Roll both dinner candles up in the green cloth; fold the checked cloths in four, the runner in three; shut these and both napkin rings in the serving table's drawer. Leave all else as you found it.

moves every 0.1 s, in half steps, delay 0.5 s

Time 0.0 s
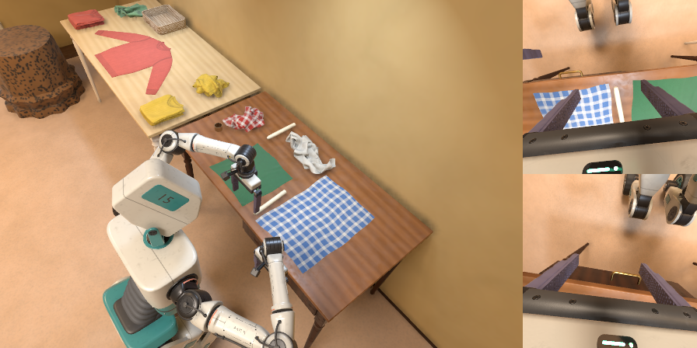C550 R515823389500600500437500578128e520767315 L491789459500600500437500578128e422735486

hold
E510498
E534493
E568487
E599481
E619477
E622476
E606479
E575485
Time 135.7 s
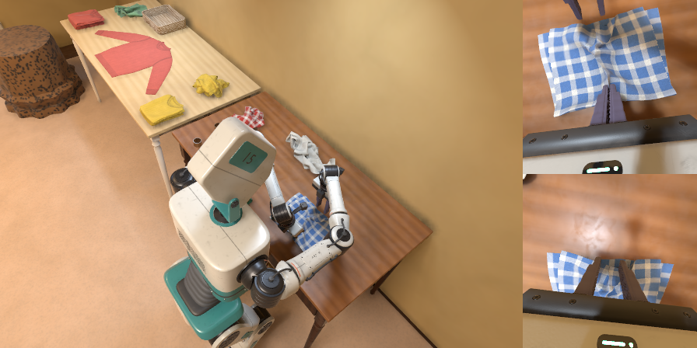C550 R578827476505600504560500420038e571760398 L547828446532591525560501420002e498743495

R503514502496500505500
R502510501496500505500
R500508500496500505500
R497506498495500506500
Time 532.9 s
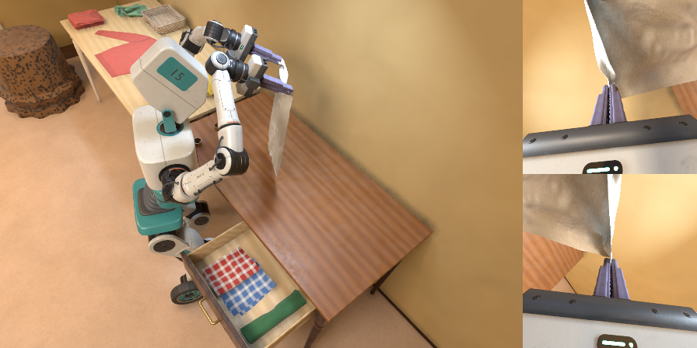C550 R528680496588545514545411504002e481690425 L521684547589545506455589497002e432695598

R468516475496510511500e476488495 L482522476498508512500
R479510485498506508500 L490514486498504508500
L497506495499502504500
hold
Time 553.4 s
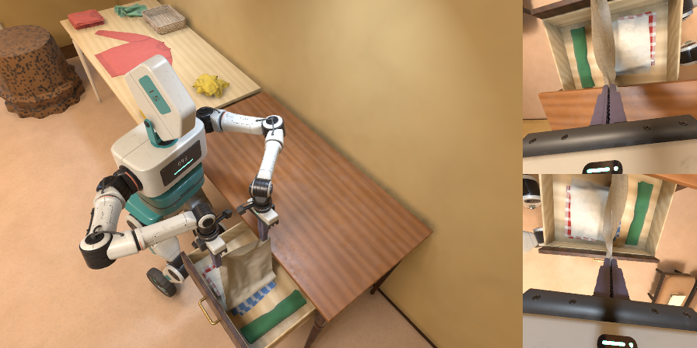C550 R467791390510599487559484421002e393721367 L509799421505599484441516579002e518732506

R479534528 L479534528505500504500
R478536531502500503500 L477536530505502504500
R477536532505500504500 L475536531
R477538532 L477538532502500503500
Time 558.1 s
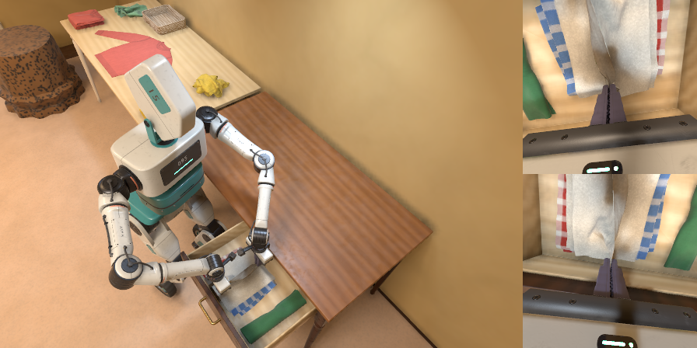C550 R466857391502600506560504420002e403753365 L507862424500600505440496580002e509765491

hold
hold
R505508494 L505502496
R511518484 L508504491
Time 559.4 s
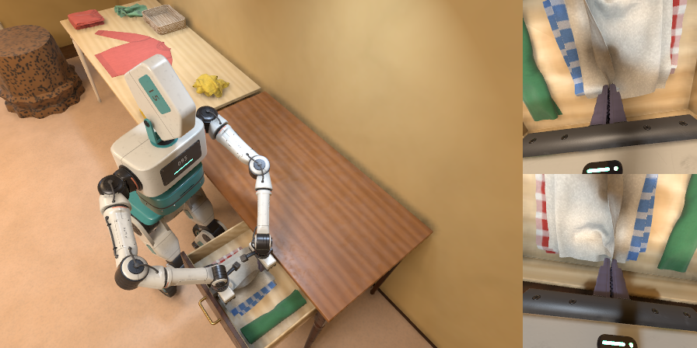C550 R471864385503600506560503420002e406758367 L510865419502600505440497580002e504768485

hold
hold
hold
R500500500500500500508 L500500500500500500510
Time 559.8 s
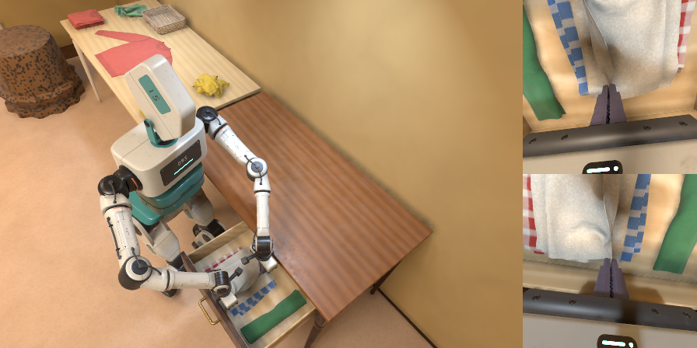C550 R473867382504600506560502420002e407761368 L511866418503600504440498580002e502769483

L500500500500500500508
R502500499 L502500499
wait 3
R500500500500500500510 L500500500500500500510
hold
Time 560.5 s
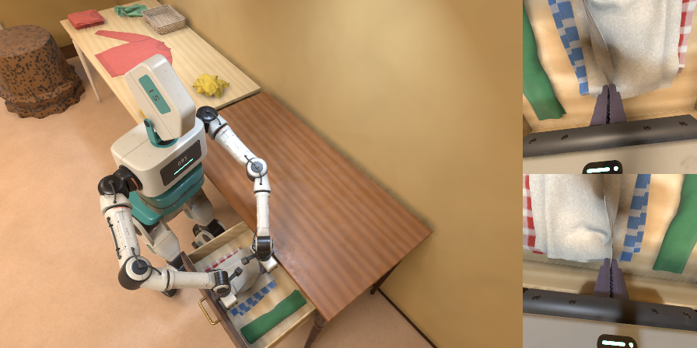C550 R473867382504600505560502420002e407761368 L512866417503600504440498580002e502769483

R502500499500500500510 L500500497500500500520
R503498498 L502500496
R504498495500500500510 L502498496500500500510
R504496495 L504496495
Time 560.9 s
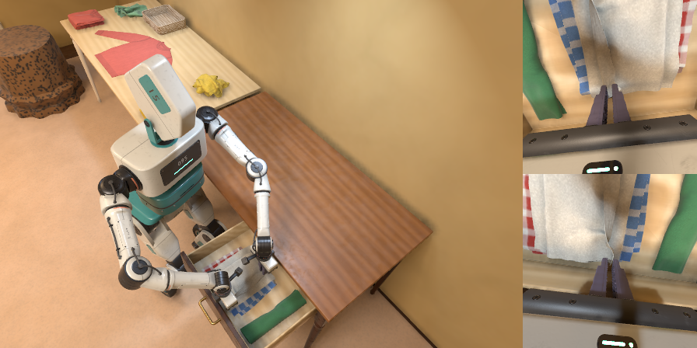C550 R473867382504600505560502420010e407761368 L512866417503600504440498580010e502769483

R505492494 L504492492
R507482490 L506484488
R507472490 L506472485
R507462490 L505460486
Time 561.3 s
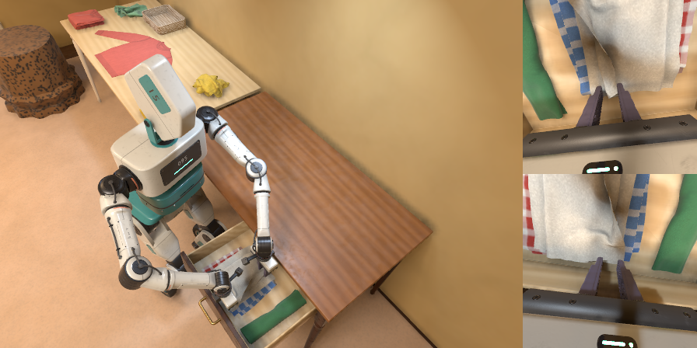C550 R474867382504600505560502420030e407761368 L512866417503600504440498580030e501770483

R505454494 L504452489
R499448498499500496500 L500448497496500501500
R491444502497500492500e471458484 L495444504493500500500
R484438505496500491500 L493438510490500500500
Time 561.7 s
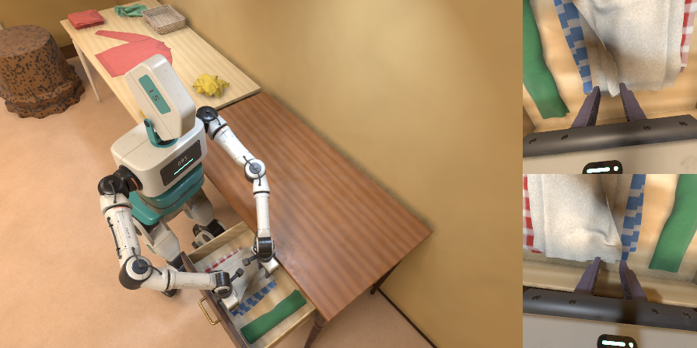C550 R475865380504600505560502420040e407760368 L513864415503600504440498580040e500769481

R475432506497500490500 L488434517487500500500
R466428511496500488500 L482428523486500501500
R465428513496500488500 L479428526486500501500
R477454510 L486454518
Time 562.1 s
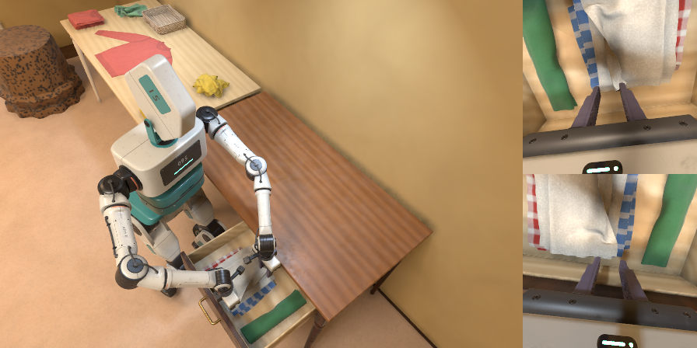C550 R475856379506600505560501420040e405755366 L514854413503600503440499580040e502763482

L495484506
R499502498
R500502500500500500500
hold
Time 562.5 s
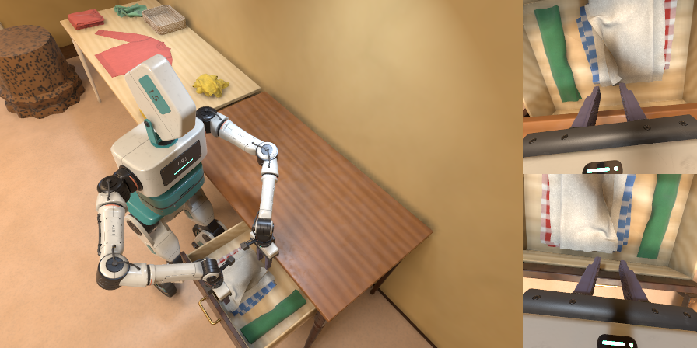C550 R469839381516599501559492420040e389744362 L510837417504600492440509579040e515751497

hold
L496530508496500491500
L492556516494500482500
L490564517494500479500
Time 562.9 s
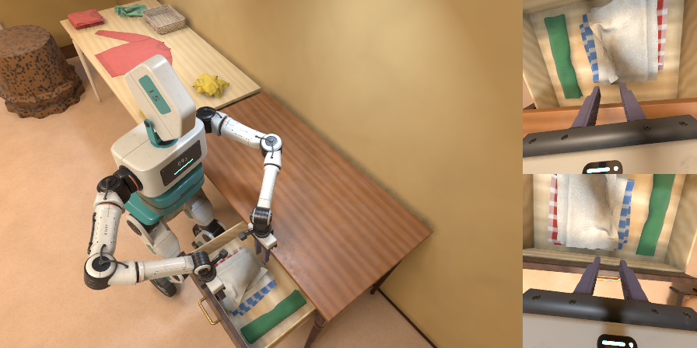C550 R467835381517599501559490420040e388743361 L509833419504599490440510579040e516750498

L494560515494500479500
L496556511494500479500
L497552510494500482500
L498548507494500485500e492520489
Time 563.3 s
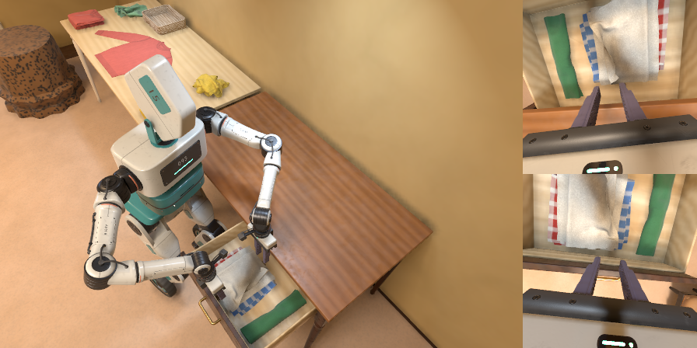C550 R467835381517598501559490420040e388743361 L509836419506599489440513579040e516751499

L498544504494500485500e490518487
L497542500496500491500
L502540499496500495500
L505538496498500497500
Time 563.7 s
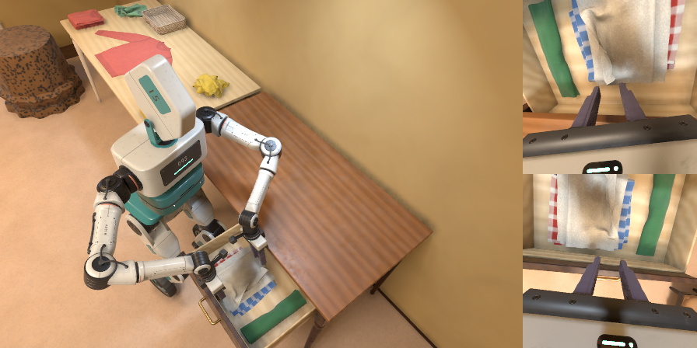C550 R467835381517598501559490420040e388743361 L508849423522596485443525578040e516755498

L505536494
L507528492499500498500
L508518491
L506508491497500500500
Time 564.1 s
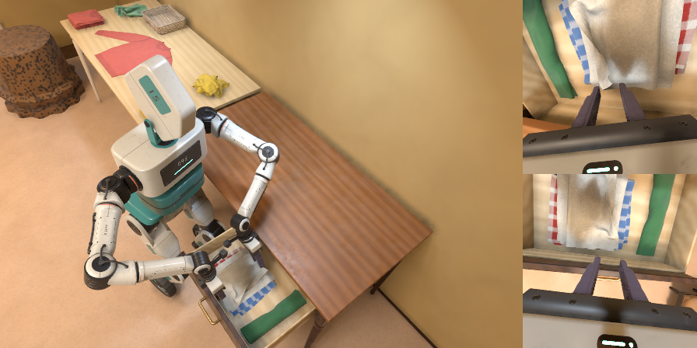C550 R467835381517598501559490420040e388743361 L507859423532593481446534577040e514760496

L506502491
L509498488
L510498487
L510500487
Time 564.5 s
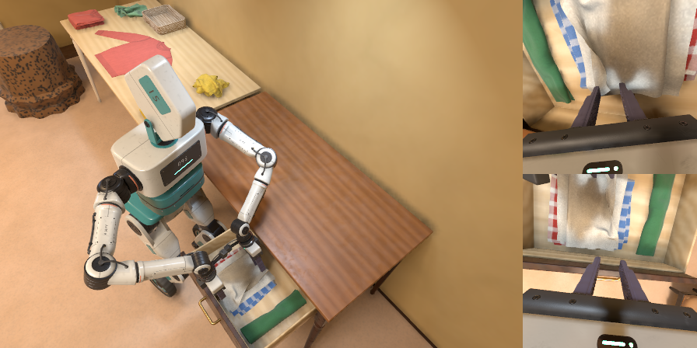C550 R467835381517598501559490420040e388743361 L508867422533592480447536576040e512765494

L510500487
L509496488
L509494488501500502500
L508492487
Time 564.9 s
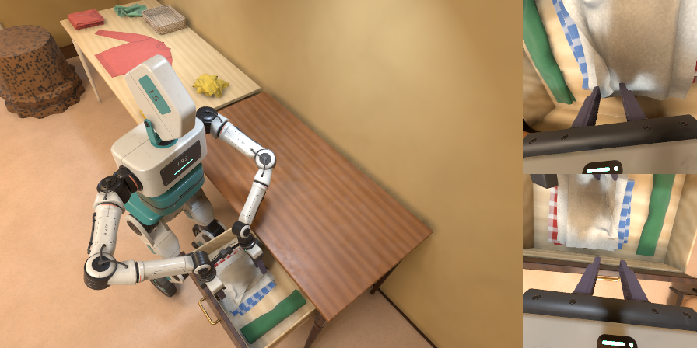C550 R467835381517598501559490420040e388743361 L510868420533592479447537576040e511766493

L510490487503500500500
L512490486504500502500
L515490484506500505500
L514494482506500505500
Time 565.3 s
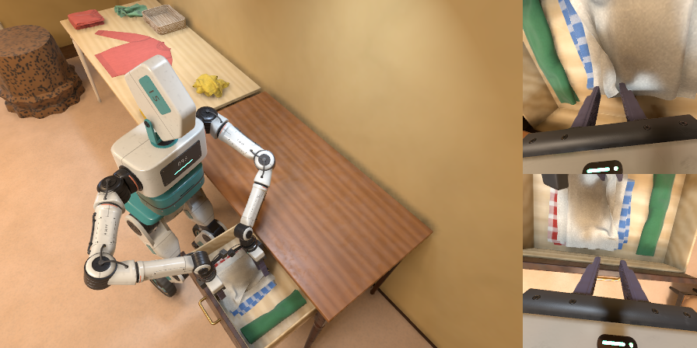C550 R467835381517598501559490420040e388743361 L512867417533592479447537576040e510766492

L514496482506498505500
L511498484506500505500
L509500486504500505500
L510504487502500503500
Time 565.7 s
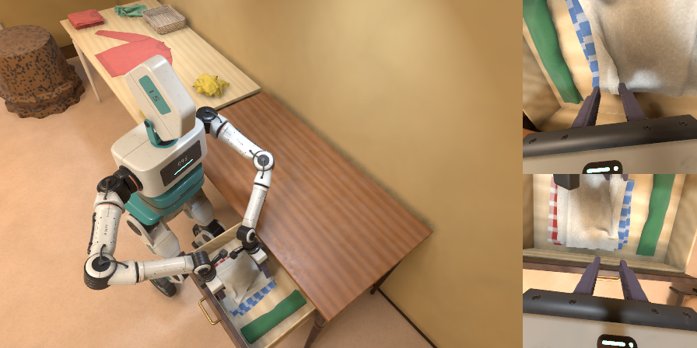C550 R467835381517598501559490420040e388743361 L514866415532593481446535577040e509765490

L510504487502500503500
L509504486502500503500
L511504484502500503500
L511506482502500503500
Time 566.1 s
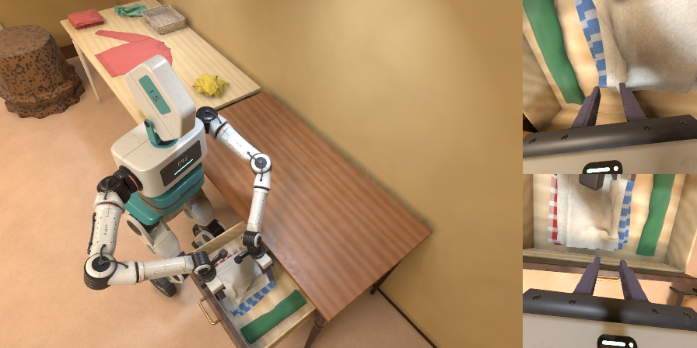C550 R467835381517598501559490420040e388743361 L517864410528595486445528579040e505767486

L514508479
L514506479
L512502483501500502500
L507494490498500504500
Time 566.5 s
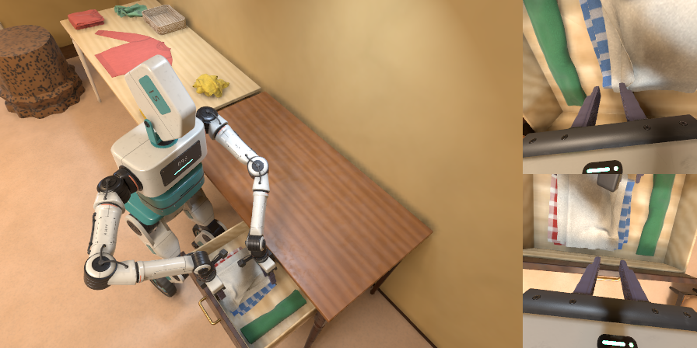C550 R467835381517598501559490420040e388743361 L520865408525596488444525579040e503768484

L504482495496500505500
L503466498495500506500
L500456497493502508500
L498454504495502506500
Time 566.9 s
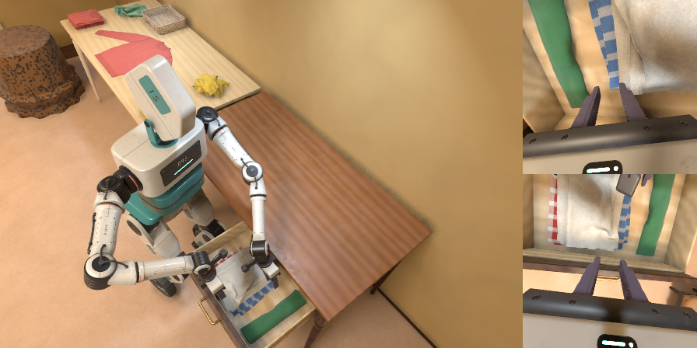C550 R467835381517598501559490420040e388743361 L522867404524597489443523579040e497771479

L493452510496500508500
L487448520499500508500
L482444529499500508500
L475440536499500508500
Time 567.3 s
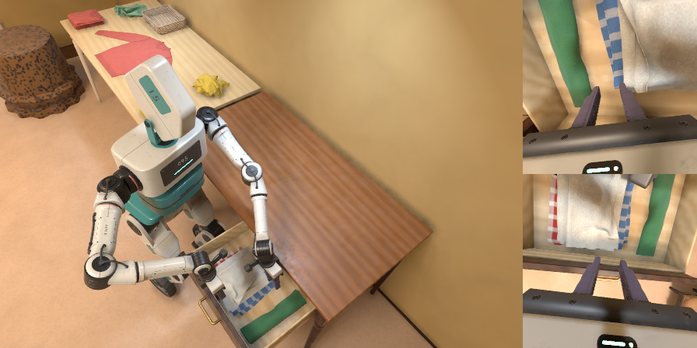C550 R467835381517598501559490420040e388743361 L523863402520597487442522579040e498770479

L471436542499502508500
L466430548500502507500
L465432551502500509500e531450552
L478456534
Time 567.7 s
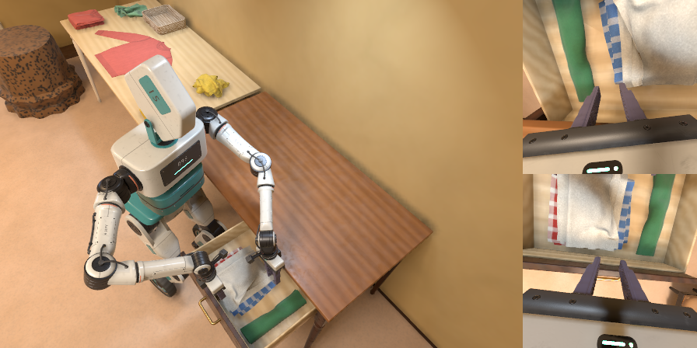C550 R467835381517598501559490420040e388743361 L522852404514598484442521578040e507763486

L491486512
L497500500501500502500
L500502500
hold
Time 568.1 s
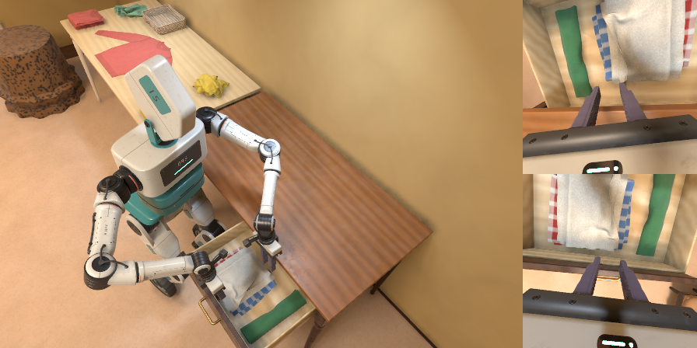C550 R467835381517598501559490420040e388743361 L516838413509598482442520579040e516753498

hold
hold
R476476498505500496500 L480524490503500500491
R452454496511500494500e424482495 L460548480504500499482
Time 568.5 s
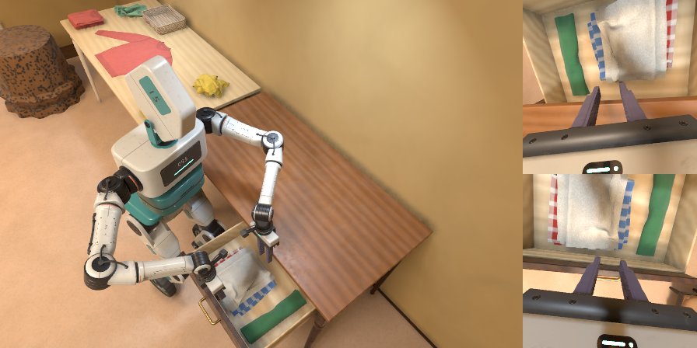C550 R467835381517598501559490420040e387743361 L513832417507598483441518579040e518749501

R442448496512500493500 L452558476504500499500
R447454499512498493500 L458556477504500499474
R454460502511498494500 L464556479
R457466502511500494500 L466554478503500498489
R461470504509500496500 L470554477
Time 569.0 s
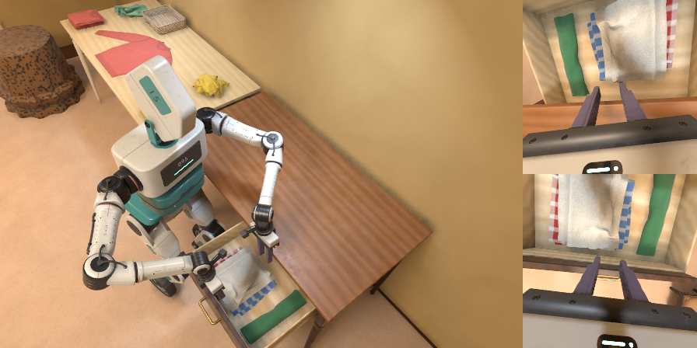C550 R466833381518598502559491420040e384743361 L512834417506598484441517579040e517750500

R462474506508498497500 L470554477
R464476509508498497500 L472558479
R464478509508500497500 L474558479502500499497
R469482508508500497500 L476554481
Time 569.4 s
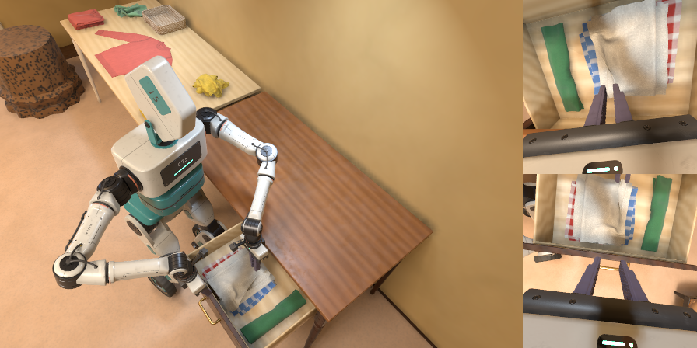C550 R454823381524597510559494420040e366741361 L502847412507599487441514579014e511757491

R472486509509498498500 L478548484499500498495
R480488507507498500500 L486538488
R488492504506500498500 L492526489
L500516493
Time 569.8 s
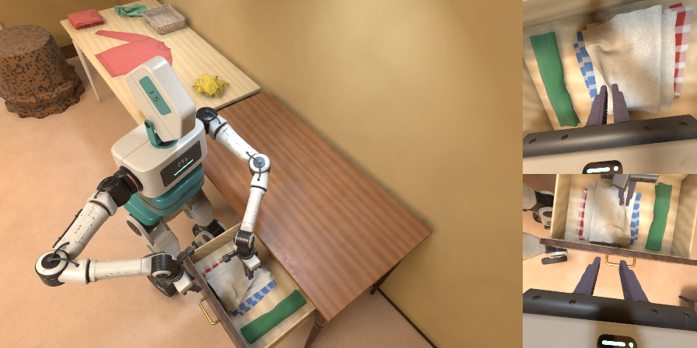C550 R446817382527595517560497420040e353743364 L495859407508599489441514579011e504765483

L504510492
L510506487499500498500
L514504482
L517504480
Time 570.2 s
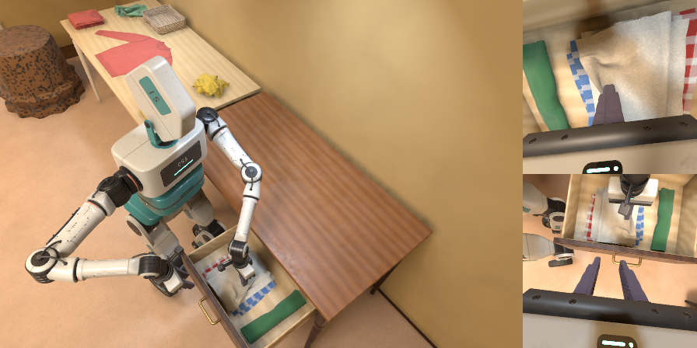C550 R440813384529593522560500420040e345745367 L491869403508599489441514579000e496772478

L518504481
L515502486499500498500
L511500492
L509500496
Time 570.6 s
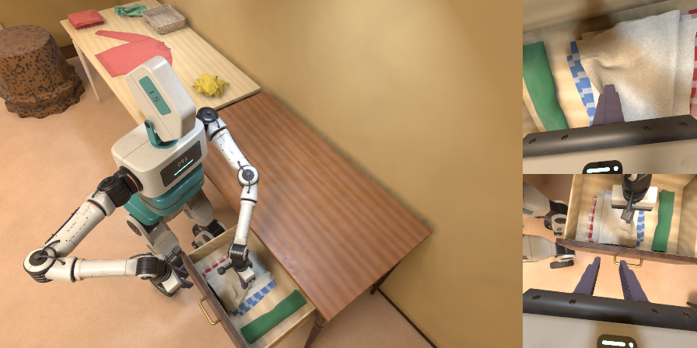C550 R439813384530593523560501420040e344745367 L492872401509599489441514579000e493774477

L510500500500500497500
L514500505
L514500509500500497500
L517500512502498496500
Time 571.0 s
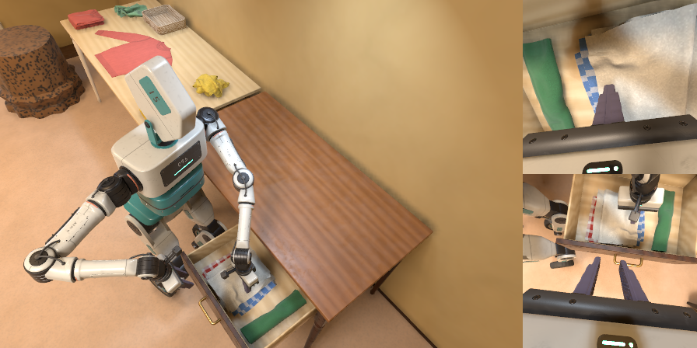C550 R439813384529593523560501420040e344745367 L495873398509599488441515579000e488776474

L518498511502498496500
L520498513502500496500
L521500514502500496500
L522500516502500496500
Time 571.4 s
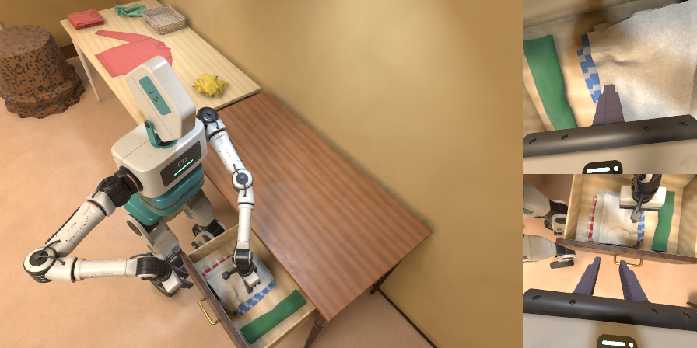C550 R439813384529593523560501420040e344745367 L497873397511599488441516580000e488776474

L519498516502500496500
L521498514502500496500
L520498513502500496500
L518498514502500496500
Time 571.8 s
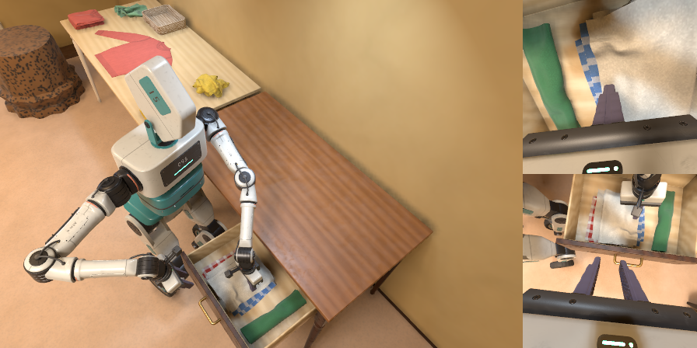C550 R439813384530593523560501420040e344745367 L501873400514599490441516579000e490775475

L517498512502500496500
R498500501 L517498512502498496500
L516498511502498496500
L517496512502500496500
